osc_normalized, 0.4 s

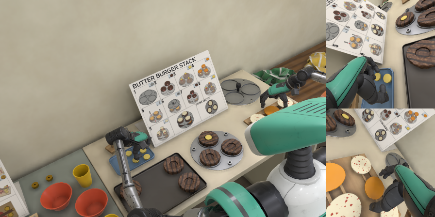R 528 -373 46, 0 -1 -100, 82 57 -1, 80, tips 15 -1 124, 24 94 126, 6 94 125, -10 40 66, -22 39 60. L 609 254 37, 0 -1 -100, -54 84 -1, 22, tips 17 -21 106, 16 -73 108, 6 -43 74, -10 -40 66, -21 -39 59. Base. Camera -290 501 1038, 71 -29 -64, -46 -88 -11

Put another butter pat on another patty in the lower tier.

[0.000, 0.000, 0.000, 0.000, 0.000, 0.000, -0.67, 0.000, 0.000, 0.000, 0.000, 0.000, 0.000, 0.000, 0.000, 0.000, 0.000, 0.000, 0.000, 0.000, 0.000, 0.000, 0.298, 0.256, -0.073, 0.002, -0.001, -0.177, 0.54, 0.000, 0.000, 0.000, 0.000, 0.000, 0.000, 0.000, 0.000, 0.000, 0.000, 0.000, 0.000, 0.000, 0.000, 0.000, 0.000, 0.000, 0.000]
